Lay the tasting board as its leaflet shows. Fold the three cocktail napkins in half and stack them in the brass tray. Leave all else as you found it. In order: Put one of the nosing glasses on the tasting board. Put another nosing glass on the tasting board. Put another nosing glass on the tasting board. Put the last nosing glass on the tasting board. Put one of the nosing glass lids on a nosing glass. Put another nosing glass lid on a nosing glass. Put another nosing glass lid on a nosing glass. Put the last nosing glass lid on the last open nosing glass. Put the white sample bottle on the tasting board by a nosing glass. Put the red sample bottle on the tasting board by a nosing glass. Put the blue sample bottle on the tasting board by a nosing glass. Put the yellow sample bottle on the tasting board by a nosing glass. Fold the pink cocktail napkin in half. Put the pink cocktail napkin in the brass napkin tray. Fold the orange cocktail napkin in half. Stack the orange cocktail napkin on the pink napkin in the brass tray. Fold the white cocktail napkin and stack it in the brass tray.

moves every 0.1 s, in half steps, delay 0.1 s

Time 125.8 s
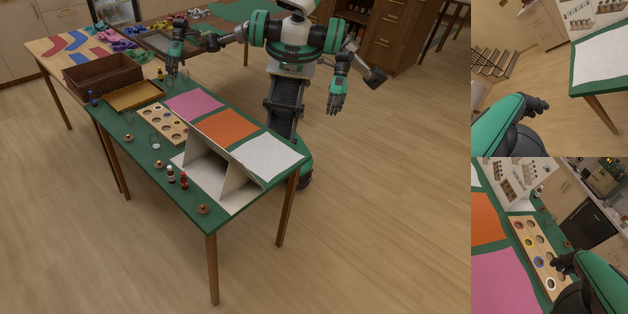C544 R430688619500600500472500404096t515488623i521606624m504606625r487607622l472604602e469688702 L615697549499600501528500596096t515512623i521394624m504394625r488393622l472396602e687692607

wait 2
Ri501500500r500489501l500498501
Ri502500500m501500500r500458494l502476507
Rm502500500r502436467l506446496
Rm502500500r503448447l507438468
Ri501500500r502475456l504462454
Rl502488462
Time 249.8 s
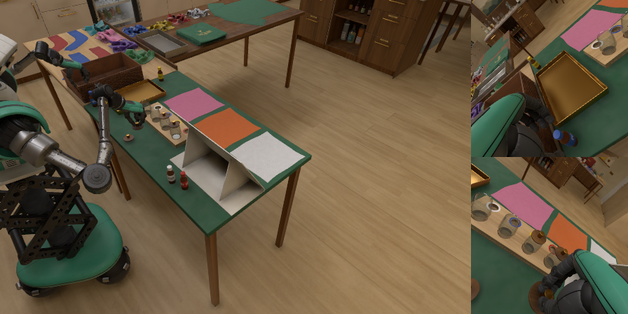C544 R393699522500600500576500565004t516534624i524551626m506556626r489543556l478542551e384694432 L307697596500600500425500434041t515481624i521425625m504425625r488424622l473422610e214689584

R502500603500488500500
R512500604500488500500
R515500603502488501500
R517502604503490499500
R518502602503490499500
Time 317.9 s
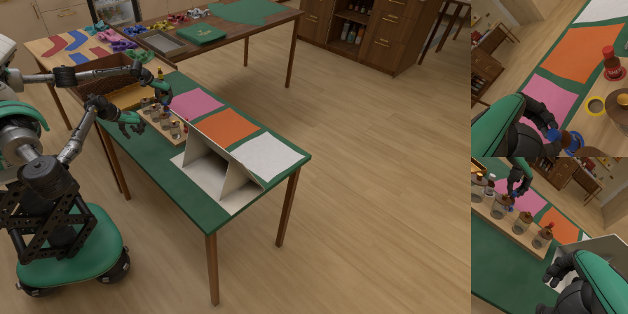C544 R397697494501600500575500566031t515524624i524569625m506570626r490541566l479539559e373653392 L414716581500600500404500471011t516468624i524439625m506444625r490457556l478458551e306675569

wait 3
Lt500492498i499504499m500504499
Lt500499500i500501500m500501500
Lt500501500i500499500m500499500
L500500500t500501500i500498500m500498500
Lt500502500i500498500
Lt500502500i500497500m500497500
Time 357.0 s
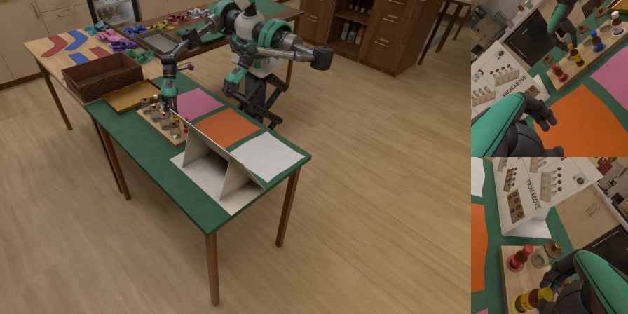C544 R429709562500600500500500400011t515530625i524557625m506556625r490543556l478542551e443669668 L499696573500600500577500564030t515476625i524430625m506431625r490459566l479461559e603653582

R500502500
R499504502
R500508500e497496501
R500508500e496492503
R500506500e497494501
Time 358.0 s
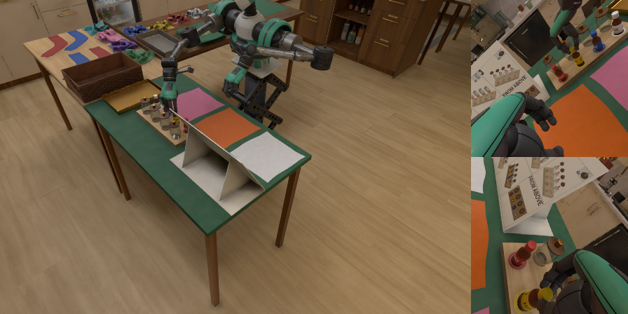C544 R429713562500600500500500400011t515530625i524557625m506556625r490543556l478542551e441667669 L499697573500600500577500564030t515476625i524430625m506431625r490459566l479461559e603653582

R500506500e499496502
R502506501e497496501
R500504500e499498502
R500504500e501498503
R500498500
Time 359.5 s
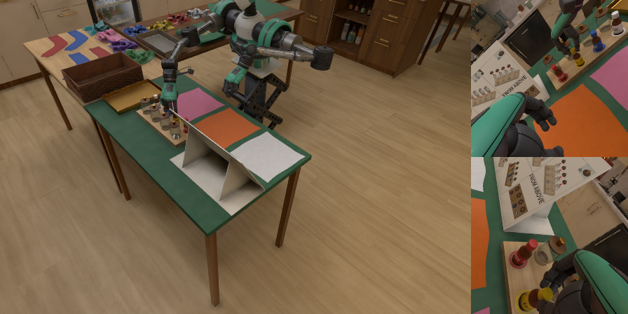C544 R429714562500600500500500400015t515528625i524559625m506558625r490543556l478542551e441666669 L499696573500600500577500564030t515476625i524430625m506431625r490459566l479461559e603653582

Rt500498500i500503500m500502500
Rt500494500i500508500m500509500r500499502l500499501
Rt500496500r500498504l500499503
Rt500499500r501496505l500498503
Rt500502500r500498506l501498506
Rr500500504l501499504
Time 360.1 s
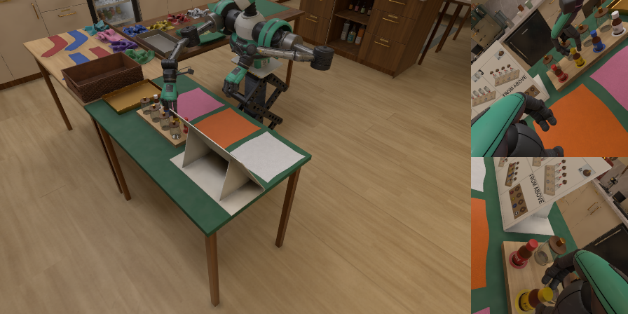C544 R429714562500600500500500400028t515524625i524567625m506567625r490540560l478540554e441666669 L499696573500600500577500564030t515476625i524430625m506431625r490459566l479461559e603653582

Rr500501503
Rt500501500r500500502l500500502
Rr500500502
Rr500500502
Rl501500501 Lt500503500i500498500m500497500
R500492500 L496500503t500508500i500492500m500491500
R500484500 L493502505t500511500i500490500m500489500
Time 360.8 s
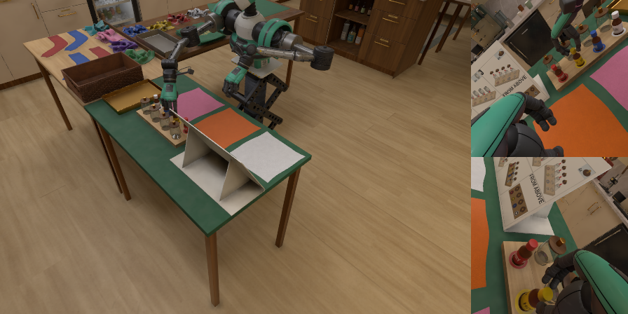C544 R429714562500600500500500400026t515526625i524567625m506567625r490541566l479539559e441665669 L499696573500600500577500564033t515477625i524429625m506430625r490459566l479461559e603654581

R500472500e494480504 L488506507500502500500
R501460503 L481508511
R499448511498502499500 L474510516500502500500
R498444517 L472508517500502500500
R498464514500502500500 L481506513
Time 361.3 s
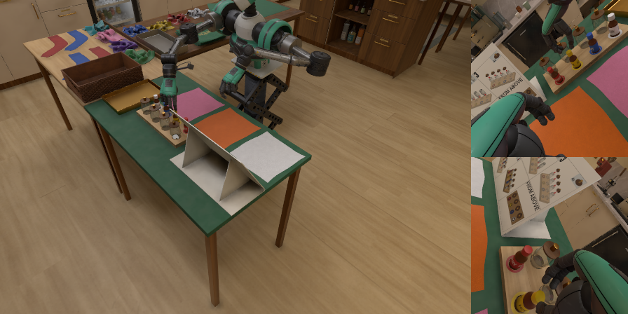C544 R429705563500600500499500400026t515526625i524567625m506567625r490541566l479539559e437660672 L494699576500600501578499563052t515487625i524420625m506420625r490459566l479461559e597663577

L493502505
hold
hold
R502500501
hold
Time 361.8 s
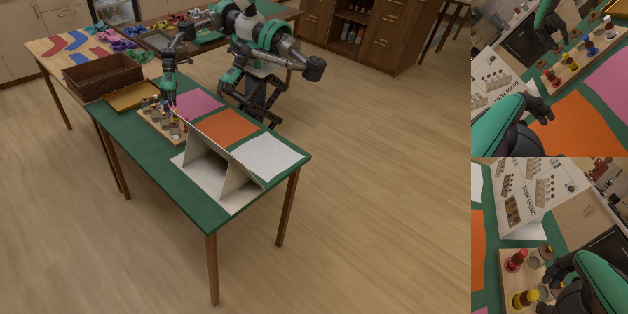C544 R429702564500600500499500400026t515526625i524567625m506567625r490541566l479539559e437660672 L493699577500600500578499563052t515487625i524420625m506420625r490459566l479461559e595664577

R501498521500504500500t500494500i500506500m500506500 L490504506500502500500
R502496552500510500500t500489500i500511500m500512500 L475510515499504502500
R498496577500512500500t500488500i500512500m500512500 L462514524
R500500587500512500500e440492587 L458514527500504500500
R502502588501512498500e450490585 L458514527500504500500
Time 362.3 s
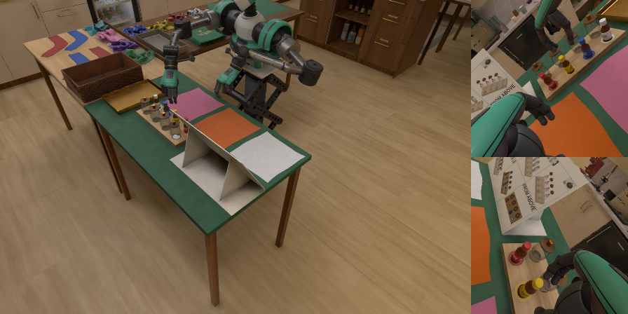C544 R429702575499600499493499400048t515516625i524578625m506579625r490541566l479539559e425659686 L487701580500600500579500561052t515487625i524420625m506420625r490459566l479461559e587673574

R505504587501514498500e459492585 L459516525500504500500
R503504586501514498500e466496579 L461518526499504502500
R503504586503512499500e473496578 L462518524499504502500
R501504585503512499500e479496576 L462524524500504500500
R501502585501514498500 L463524522500504500500
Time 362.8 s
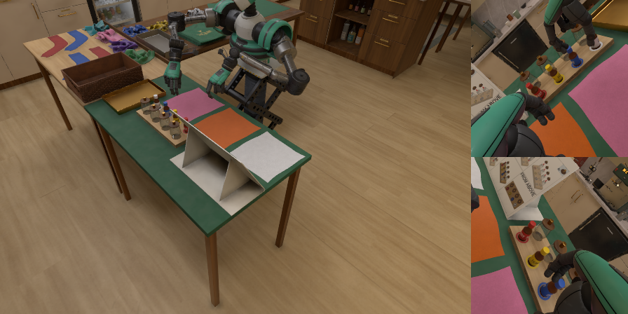C544 R430703599500600499480499402052t515513625i524580625m506580625r490541566l479539559e417658707 L476707587500600500582500558052t515487625i524420625m506420625r490459566l479461559e574682573

R503506586501514498500 L465528521500504500500
R503508586503514499500 L467530522
R502514583502514501500 L470534521
R502526579502514501500 L471536519
R502542570503510499500 L474538516
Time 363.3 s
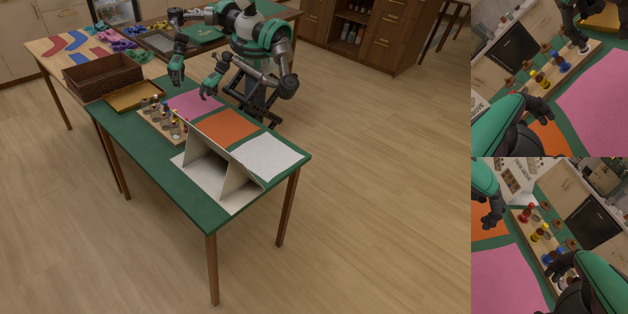C544 R430707621499600499468499405052t515513625i524580625m506580625r490541566l479539559e415659727 L467715593501600500583499556052t515487625i524420625m506420625r490459566l479461559e565689575

R503558559 L477540516
R501566545e505518540 L480540515
R501570529e504520529 L481540513
R500560518e503518517 L484534510
R501550512 L488526507
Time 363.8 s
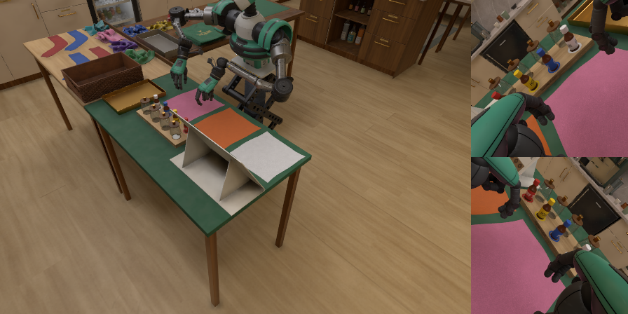C544 R430721631500600500466500406052t515513625i524580625m506580625r490541566l479539559e416664736 L462725596501600500583499556052t515487625i524420625m506420625r490459566l479461559e560695577

R500536509 L492518507
R501524507 L496512505
R501512503 L499506502
L500502500
hold
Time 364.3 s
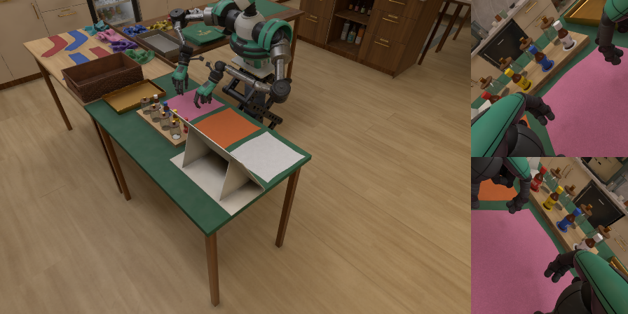C544 R430728632500600500466500406052t515513625i524580625m506580625r490541566l479539559e416666737 L461729597501600500583500556052t515487625i524420625m506420625r490459566l479461559e560696578

hold
R500502500 L500502500
R499506502 L498506499
R499514502 L499512497
R500518500 L499518497501500503500
R500522500 L499522497
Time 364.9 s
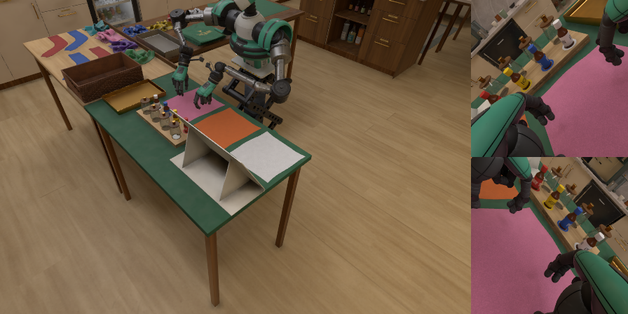C544 R430730632500600500466500406052t515513625i524580625m506580625r490541566l479539559e416667737 L461730597500600500583500556052t515487625i524420625m506420625r490459566l479461559e560697578

R500520500499502502500 L497522496
R500516500 L497516496
R500510500 L498510499
hold
hold
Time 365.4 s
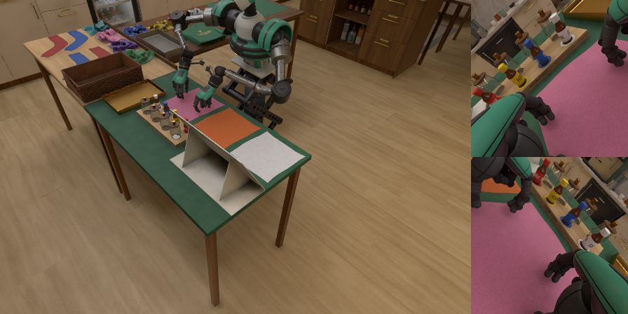C544 R430734632500600500465499406052t515513625i524580625m506580625r490541566l479539559e417669736 L460735596499600500583500556052t515487625i524420625m506420625r490459566l479461559e561698579

hold
R500500500 L500500500
R500502500 L500504500
R500506500
R500506500 L502506501
R500506500
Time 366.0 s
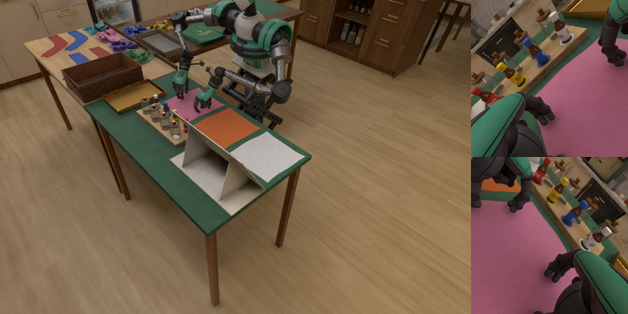C544 R430735632500600499465499406052t515513625i524580625m506580625r490541566l479539559e417670736 L460736596499600500583500556052t515487625i524420625m506420625r490459566l479461559e561698579

R500506500 L500506500
R502506501 L500504500
R500508500 L500506500
L500506500
R499506502t501500500 L499506497
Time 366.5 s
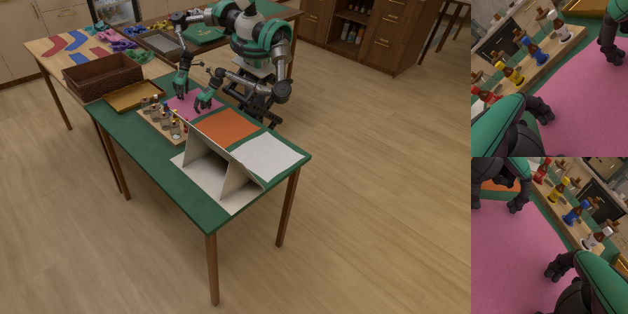C544 R430736632500600500465500406052t514513624i524580625m506580625r490541566l479539559e417670736 L460737596499600500583501556052t515487625i524420625m506420625r490459566l479461559e562698580

Rm501500500 L500506500
R499506502500500500500 L500506500
hold
Rt501500500 Lt500499499
Lm501500500
Rt500505500i500495500m500495500 Lt500494500i500505500m500505500
hold
Ri500495500 Li500505500
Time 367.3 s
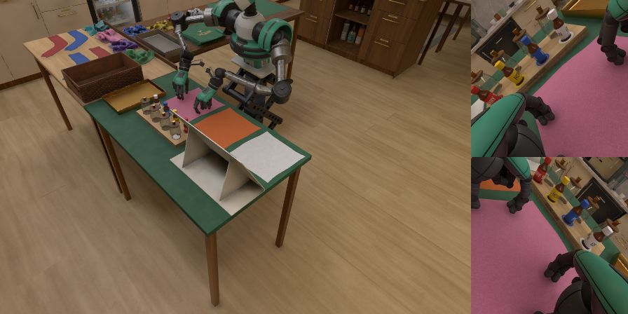C544 R430736632499600500465500406049t515514624i524577625m507579625r490541566l479539559e417670736 L460737596499600500583501556049t515487624i524424625m506421625r490459566l479461559e562698580

R500506500i500495500m500495500 Li500505500m500505500
Rt501505500i500495500m500495500 Lm500505500
Ri500495500m500495500 L499504497i500504500m500505500
Ri500495500m500494500 Lt500499500i500504500m500505500
Rt501506500i500495500m500499500 Li500504500m500506500
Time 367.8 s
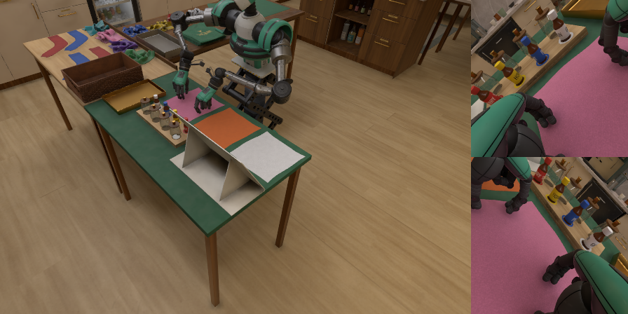C544 R430735632499600500465499406044t515514625i524570625m507576626r490541566l479539559e417670736 L460737596499600500583500556043t515485625i524429625m506425626r490459566l479461559e561698580

Ri500495500 L501506498i500504500m500506500
R501504503t500506500i500495500 Li500504500
Rt500506500i500495500 Li500504500m500501499
R500506500t500507500i500495500 Li500504500
Ri500495500 Li500504500
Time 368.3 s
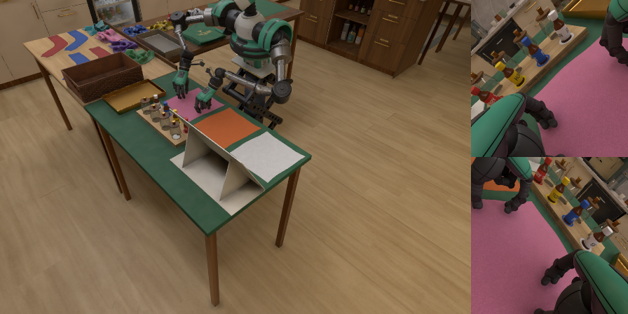C544 R430735632500600500465500406038t515517625i524563625m507577626r490541566l479539559e417670736 L460737596499600500583501556039t515486625i524435625m506428626r490459566l479461559e562698580

Rt501503499i500495500 Li500505500
Ri500495500 Li500505500
R498504499i500495500 Li500505500
R498504499i500494500 L500504500i500505500
Ri500494499 Li500505500
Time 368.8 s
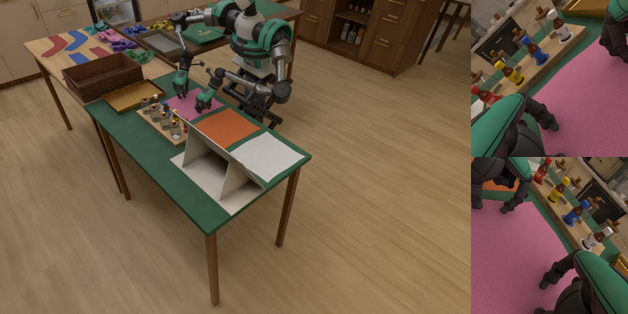C544 R430735632499600499465499406031t515520624i524555626m507575626r490541566l479539559e417670736 L460737596500600501583500556035t515485625i524443626m506428625r490459566l479461559e561698579

R501506503i500493499 Li500505500
Ri499493498 Li500506500
Rt500507500i498495499m499496499 L502506501i500507499
R502506501t501520496i496490496m499489497r500500498l500500498 Li499508498
Rt503532490i496487493m499482494r500500497 Lt501483498i498507497m500506499r500500499l500500499
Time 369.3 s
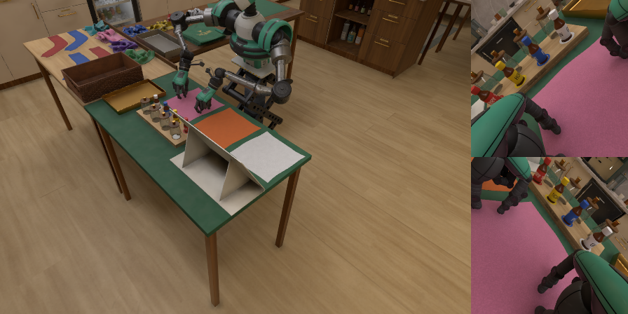C544 R430736632500600499465499406025t515522624i523549625m506574625r490541566l479539559e417670736 L460737596499600500583501556032t515486625i524450626m506428625r490459566l479461559e561698580

R498506499t504535487i496485492m500483494l501500497 Lt502471493i496510495m499512496r500500497l500500497
Rt503524490i497487494m500489496r500500497 Lt504460488i495513493m499517494
R498500499t501494504i504502502m501505505r500500503l500500503 L498500499500500500500t500505501i502497502m500500502r500500501l500500501
Rt502495504m500505506 Lm501498504
Rt502497504m500503505 Lt500517503m501498504r500500503
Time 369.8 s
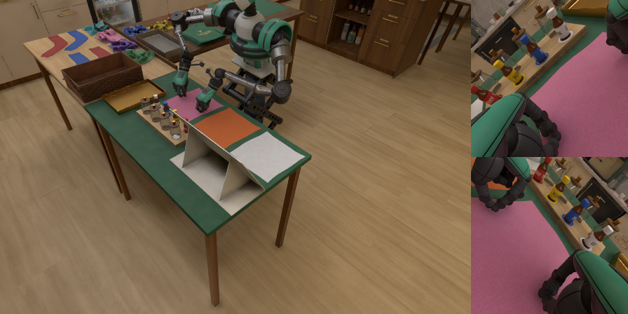C544 R430736632500600500465500406000t513537622i522544624m506559623r490540564l479539558e417670736 L460737596500600501583500556006t515468622i523456624m506439623r490460564l479461558e561698580

Rt502502502m500497501l500500501 Lm500503501
Rt502503501m500496500 Lm500504500
Rt502505500m500495500 Lm500505500
Rt502506500m500495500 Lm500505500
Rt502506500m500496500 Lm500505500
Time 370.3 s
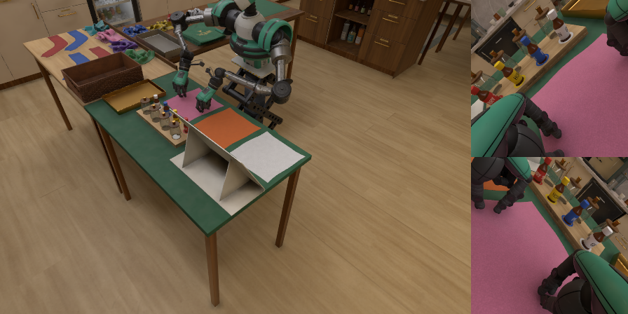C544 R430735632499600500465500406000t513539625i524548625m506555625r490541566l479539560e417670736 L460737596499600500583500556018t515481624i524453625m506442626r490460566l479461559e561698580

Rt502507500m500495500 Lm500506500
Rt502508499i500501500m500495500 Lm500506500
Rm500495500 Lm500506499
Rt503508498i500498499 Lm500507499
Rt504522492i497491496m499491495r500500498l500500498 Lm500506499
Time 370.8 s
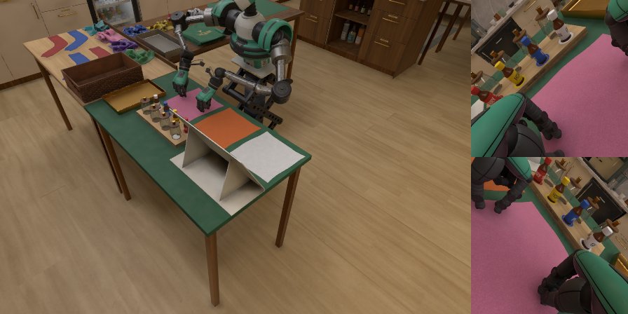C544 R430735632500600500465500406000t513540626i524549625m506550626r490541566l479539560e417670736 L460737596499600500583500556015t515481624i524453625m507448626r490460566l479461559e561698580

Rt506535485i495486494m498486491r500500497 Lt501482497i498506497m499506496r500500498l500500499
Rt507541479i494484492m498483489l501500497 Lt503469492i495512495m498511493r500500497l500500497
Rr500500497 Lt504462487i494515493m498513491l501500497
Rt506539480r500500497l501501497 Lt503472489i495510495m498511494r500500497l501499497
Lt500506503i500496502m500495505r500500502l501500502
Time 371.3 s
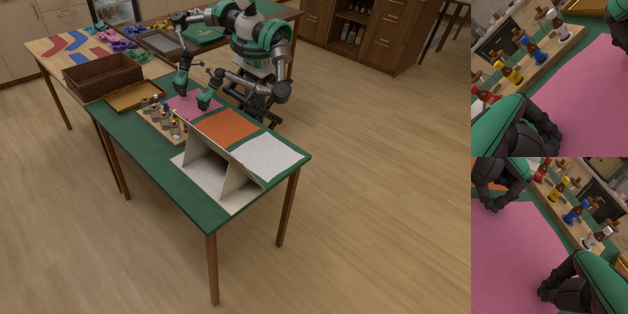C544 R430736632500600500465500406000t514545625i523545624m506549625r490540563l479539557e417670736 L460737596500600500583500556000t515463621i523458623m506458620r490460563l479461557e561698580

Rr500500497l500500498 Lt500501503m501495505r500500503l500501503
Rl500500498 Lt500498502i501492502m501491503
Rr500501497l500500498 Lt500495501i501497501m500497501
Rl500501498 Lt500493500i501499501m500500501
Rr500501498l500501498 Lt500493499
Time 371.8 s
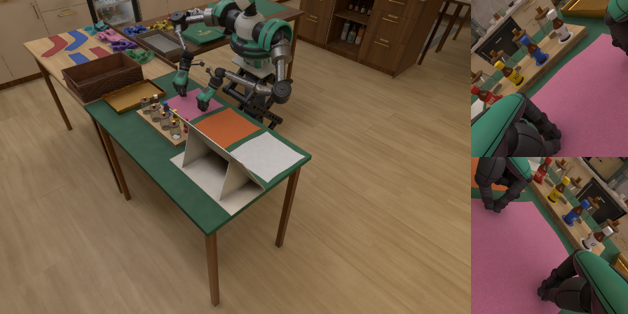C544 R430736632499600500465499406000t514545625i523545624m506549625r490541559l479540553e417670736 L460737596500600501583500556000t515465625i523454624m506451625r490460566l479461559e561698580

Rr499501498 L499502497t500491499
Rl500501499 Lt500492499
Rr499501499l500501499 Lt500492500
Rt505534483i495488494m498485491 Lt500499498i500495500m500493499
R498502499t502509497i501507502m500505500r500500502l500500501 L501500498t500506498i500490501m500483501
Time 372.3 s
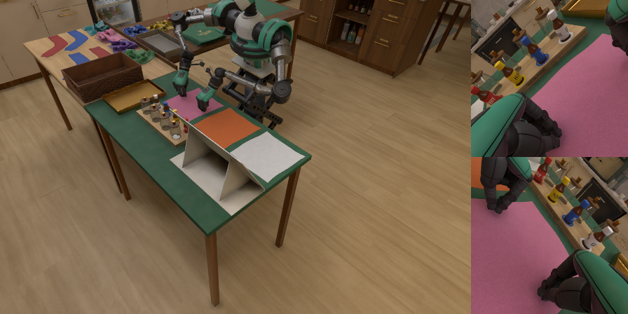C544 R430736632499600500465499406000t514545625i523545624m506549625r490542556l478542551e417670736 L460737596500600500583500556000t515460626i525452625m506452626r490460566l479461559e561698580

R498500499t501467503i504536506m502538504r500499504l501498506 L499498497t500514497i500485501m500479498
R501494498t499445499i501556501m501549502r500499506 L498492499t500519498i500483500m500482499
R501492498t501441497i499554498m500553498l500499504 L500490500t500518500i500483500m500483499
R501492498t501459492i497536492m498541493l500500502 L500488500t500517501i499481500m500485501
R499488497501500498500t501486496i498511496m498517495r500500502l500500502 L501490498t500517501i499480500m500484501
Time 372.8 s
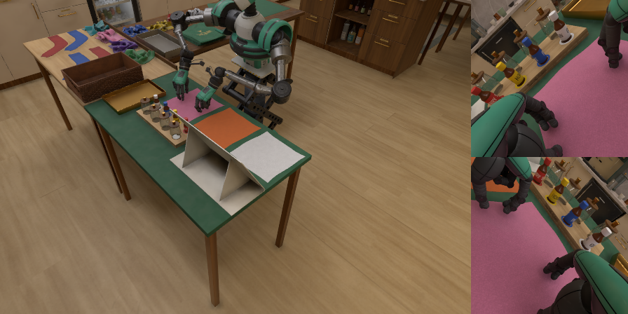C544 R430734632500600500465500406093t514493625i525601626m507602627r490541562l478540557e417669736 L460735596500600501583500556037t515479624i525429626m506425625r490460566l479461559e561698579

R502488496501504498500t500499500i499502500m499501500r500500502 L501490498498504499500t500518500i499481499m500484500
R503492495500508500500m500494502r500500502 L502492496498508499500t500518500i500482500m500483500
R504496495500510500500r500500502 L502494496500510500500t500518500i500483500m500483500
R504500495500508500500l501499501 L502498496500510500500t500514499i500487499m500486500
Rr500499501
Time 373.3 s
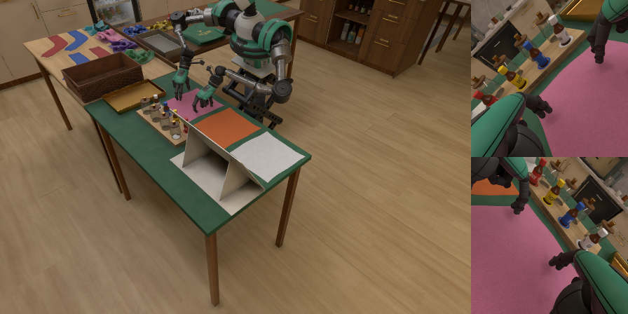C544 R431733631500600500460500408096t515488623i523606624m506607625r490541565l478540559e416670734 L461733595500600500586500551096t515509624i524397625m506397626r490460566l479461559e562696578

Li500497499
hold
hold
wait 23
R500502500 L500504500
R500508500 L500508500
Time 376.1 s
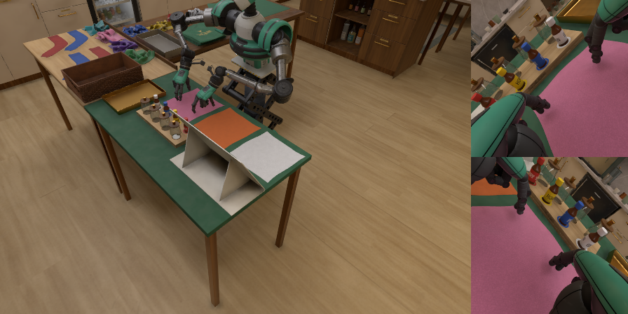C544 R431733631500600500459500409096t515488623i523606624m506607625r490540566l479539559e416670734 L460733595500600500587500550096t515512623i524394624m507394626r490460566l479461559e563696578

R500514500 L499514502
R502516501 L501518503
R502516501 L501518503
R501514503 L502516501
R499512502 L500512500
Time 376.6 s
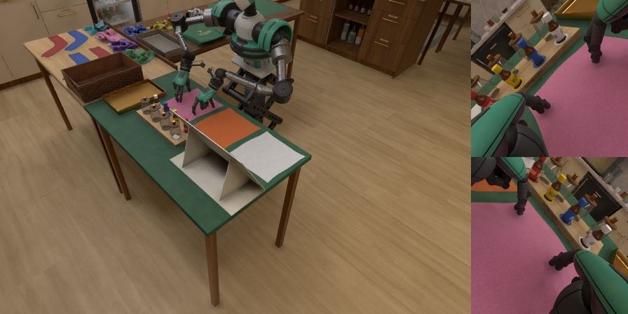C544 R431736631500600499459499409096t515488623i523606624m506607625r490540566l479539559e417671734 L460737595499600499587501550096t515512623i524394624m506394625r490460566l479461559e563698579

R499512502m501499501
L500510500
hold
R499510502 L500508500
Lt501501500
Rm501499501
R499508502
hold
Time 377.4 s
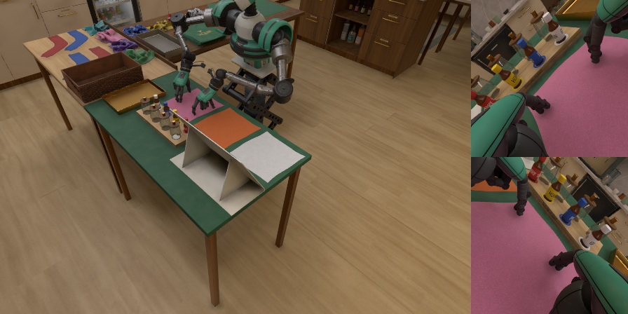C544 R431736631499600499459499409096t515487623i523606624m506607625r490540566l479539559e417672734 L460737595499600499586501550096t515512623i524394624m506394625r490460566l479461559e563698579

Rt500501500
hold
Lm500499500
Rm501498501
hold
Lt502501499
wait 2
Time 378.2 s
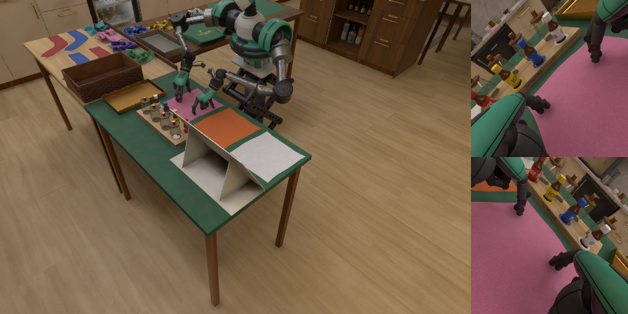C544 R431736631499600499459498409096t515488623i523606624m507607625r490540566l479539559e417672734 L460737595499600499587501550096t515512623i524394624m506394625r490460566l479461559e563698579

Rt500500499
Rt500499499 L500506500t500500501m501499501
Rt499498498m500498501
Rt500499500 L500506500504502497500t499500500
Rt500500501
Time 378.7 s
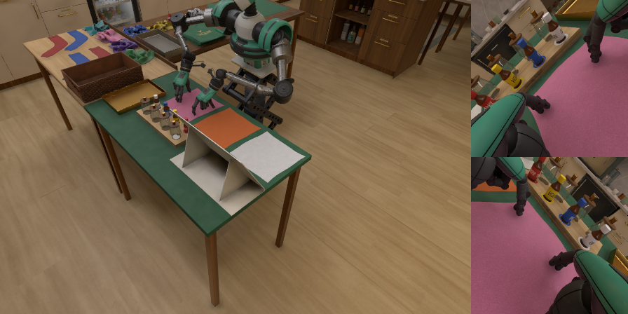C544 R431736631499600498459498409096t515486621i523606624m506607625r490540566l479539559e417672734 L461737596499600499587501550096t516513623i524394624m506393625r490460566l479461559e563698579

Lt499499500
Rt500501501
L500508500502500496500
hold
hold
Rt500502500
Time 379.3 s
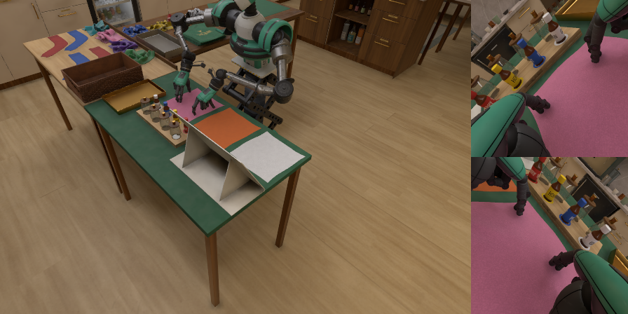C544 R431736631499600498459498409096t515487623i523606624m506607625r490540566l479539559e417672734 L461737596499600499587501550096t515512623i524394624m506393625r490460566l479461559e564698579

hold
Rt500502501
Rt500502501m501497501
hold
Rt500502500
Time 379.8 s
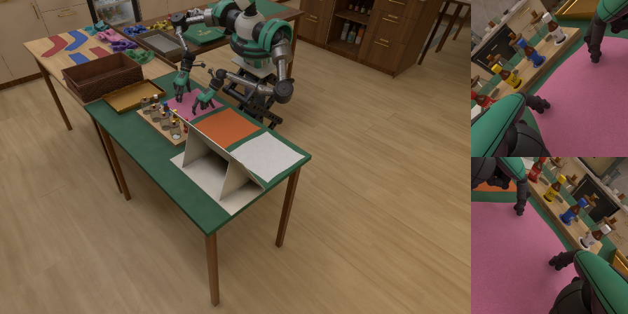C544 R431736631499600498459498409096t515487623i523606624m506607625r490540566l479539559e417672734 L461737596499600499587501550096t515512623i524394624m506393625r490460566l479461559e564698579

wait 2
Lm501500500
Rt500499499m500497501
Rt500503500i500496501 Lt500495502i500505501m501502500
Rt500510501i500488501m500492500 Lt500489502i500511501m500507500
R502510501503500499500t500515502i500486501m500488500 Lt500485502i500514501m500513501
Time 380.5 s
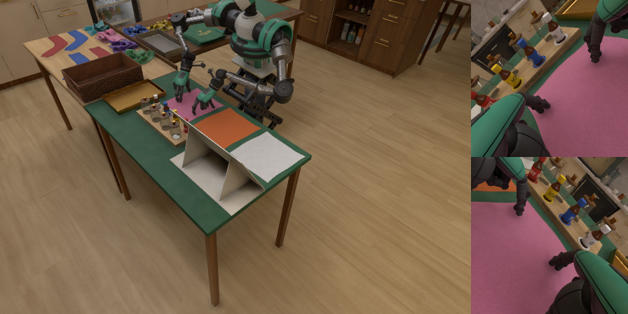C544 R431736631499600498459498409096t515489622i523604624m506606625r490540566l479539559e417672734 L461737596499600499587501550096t515512623i524397625m506393625r490460566l479461559e563698579

Rt500512502i500493500m500488500 Lt500489501i500506500
Rt500507503m500497501 L500508500t500503499i500505500m500508501
Rt502540498i499465498m500465499r500500498l500500498 Lt501488502i500506501m500508501r500500499
Rt503554492i499459496m500462496r500500497 Lt501473501i499513500m500515500r500500497l500499498
R499510502t505559486i498461493m499459493l501500497 Lt502458498i499518500m500522500l501500497
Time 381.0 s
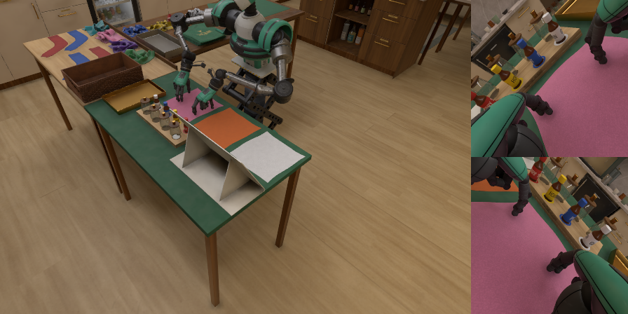C544 R432735631500600500459500409048t513508625i523566625m507577625r490540564l479539558e417671734 L460737596499600500587501550079t514501625i524411626m506401625r490460565l479461559e563697579

Rt504543490i499485496m499483496r500500497 Lt503462497i499516499r500500497l501499497
R495506496t500482503i501522504m500512504r500500502l500500502 Lt504465494i499514498m500515498r500500497l501499498
Rt499464505i501533504m501524505r500500502l500500502 L495510496t503473493i500514497m500513497r500500497l501499498
Rt499453503i500539503m501529503 L498502499500500500500i500513498m500512498r500500497l500500498
Rt500458498i500540497m500528500r500500502l500500501 Lt501491497i500512498m500510499r500500497l500500498
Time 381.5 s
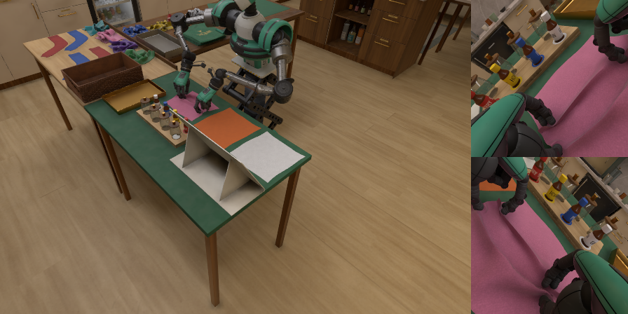C544 R431736631499600499460499409038t516523624i523574625m506577625r490540564l479539558e417671734 L460737596500600500587499550018t516462620i523432624m506427623r490460561l479460555e563698579

R501510503503500499500t500465496i500520497m500520498 L502498501i499509499m500507500l500500498
Rt501474495i501500500m500507499 Lt500496500i499507499m500506500r500499497l500499498
Rt501497499i501490502 Lt500495499i500506499m500505499
Rt500514503i500490502m500502501 Lt499500501i500503500m500502500l500499499
Rt499518504i500494501m500500502 Lt499502502m500501501r499499499l500499499
